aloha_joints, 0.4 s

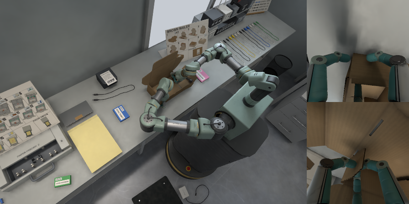R joints 85 19 -95 110 -156 107 153, 517 -34 42, 42 -3 -91, 7 100 0, 0, tips 0 -13 131, 2 3 132, -8 2 132. L joints 81 46 -87 117 -132 108 73, 435 202 35, 1 0 -100, 81 59 0, 47, tips 0 31 135, 25 -14 135, -30 -16 137. Torso joints 295. Base. Camera 102 771 1190, 28 -40 -87, -67 -73 12
[1.414, 0.797, -1.521, 2.046, -2.312, 1.893, 1.270, 0.33, 0.000, 0.031, 0.135, 0.025, -0.014, 0.135, -0.030, -0.016, 0.137, 1.475, 0.325, -1.655, 1.918, -2.726, 1.868, 2.668, 0.00, 0.000, -0.013, 0.131, 0.002, 0.003, 0.132, -0.008, 0.002, 0.132, 0.295, 0.000, 0.000, 0.000]

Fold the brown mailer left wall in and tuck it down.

[1.423, 0.805, -1.537, 2.046, -2.295, 1.882, 1.188, 0.21, 0.000, 0.030, 0.134, 0.024, -0.014, 0.133, -0.024, -0.014, 0.134, 1.459, 0.325, -1.661, 1.909, -2.726, 1.856, 2.666, 0.09, 0.000, 0.003, 0.120, -0.019, -0.011, 0.108, 0.016, -0.009, 0.109, 0.295, 0.000, 0.000, 0.000]
